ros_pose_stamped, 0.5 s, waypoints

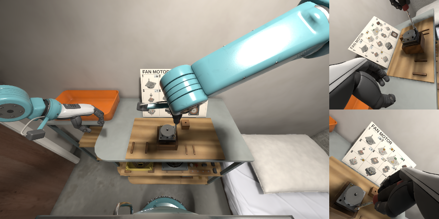R 399 -45 257, -3 -3 -100, 98 -20 -2, 17, tips 14 29 124, 24 61 125, 6 62 124. L 398 287 201, -1 -1 -100, -76 64 0, 31, tips 15 -24 124, 24 -70 125, 6 -70 125. Base. Head 0 47. Camera 143 0 576, 68 0 -73, 0 -100 0
right_pose: {position: {x: 0.3987, y: -0.0448, z: 0.2565}, orientation: {x: 0.774, y: 0.632, z: -0.023, w: 0.003}}
right_gripper: {position: 0.0171}
right_thumb: {thumb_x: 0.0136, thumb_y: 0.0293, thumb_z: 0.1237}
right_index: {index_x: 0.0236, index_y: 0.0612, index_z: 0.1248}
right_middle: {middle_x: 0.0056, middle_y: 0.0618, middle_z: 0.1240}
left_pose: {position: {x: 0.3984, y: 0.2871, z: 0.2010}, orientation: {x: 0.421, y: -0.907, z: 0.001, w: 0.005}}
left_gripper: {position: 0.0310}
left_thumb: {thumb_x: 0.0153, thumb_y: -0.0236, thumb_z: 0.1241}
left_index: {index_x: 0.0241, index_y: -0.0696, index_z: 0.1253}
left_middle: {middle_x: 0.0060, middle_y: -0.0698, middle_z: 0.1252}
base: {forward: 0.0000, left: 0.0000, turn_left: 0.000}
head: {pan: 0.000, tilt: 0.823}

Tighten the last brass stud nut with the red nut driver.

right_pose: {position: {x: 0.3977, y: -0.0450, z: 0.2532}, orientation: {x: 0.987, y: 0.158, z: -0.025, w: -0.008}}
right_gripper: {position: 0.0022}
right_thumb: {thumb_x: 0.0170, thumb_y: 0.0432, thumb_z: 0.1199}
right_index: {index_x: 0.0221, index_y: 0.0547, index_z: 0.1233}
right_middle: {middle_x: 0.0061, middle_y: 0.0563, middle_z: 0.1216}
left_pose: {position: {x: 0.3981, y: 0.2867, z: 0.2018}, orientation: {x: 0.421, y: -0.907, z: 0.001, w: 0.005}}
left_gripper: {position: 0.0307}
left_thumb: {thumb_x: 0.0146, thumb_y: -0.0235, thumb_z: 0.1241}
left_middle: {middle_x: 0.0059, middle_y: -0.0698, middle_z: 0.1252}
head: {pan: 0.002, tilt: 0.824}
